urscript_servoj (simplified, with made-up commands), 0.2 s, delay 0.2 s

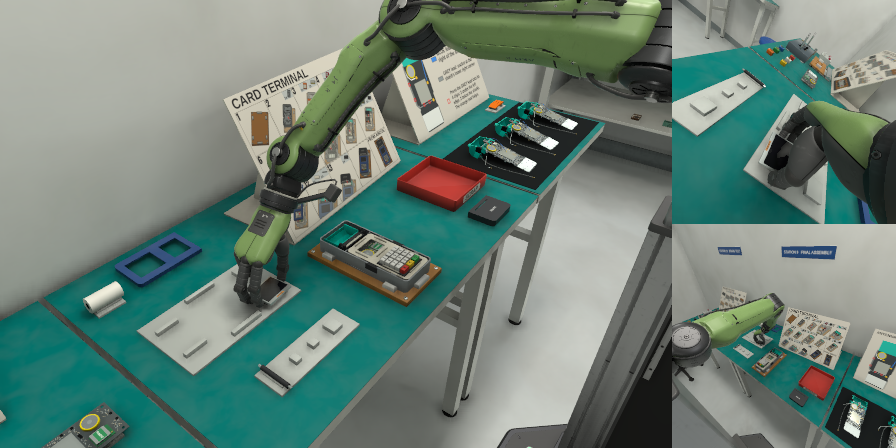R joints -53 91 72 22 86, 355 -597 841, 1 1 -100, 99 11 1, 54, tips 15 11 124, 24 80 125, 6 80 125, -10 43 56. Torso joints 719. Base. Camera 804 -78 1443, -63 -52 -57, -64 77 0
servoj([-0.9202, 1.5870, 1.2596, 0.3814, 1.5017])
rq_move(112)
set_thumb([0.015, 0.011, 0.124])
set_index([0.024, 0.080, 0.125])
set_middle([0.006, 0.080, 0.125])
set_ring([-0.010, 0.043, 0.056])
set_torso([0.719])
set_base([0.000, 0.000, 0.0000])

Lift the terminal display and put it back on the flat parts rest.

rq_move(84)
set_thumb([0.015, 0.007, 0.124])
set_index([0.024, 0.086, 0.125])
set_middle([0.006, 0.086, 0.125])
set_ring([-0.010, 0.042, 0.061])
set_base([0.000, 0.000, -0.0003])
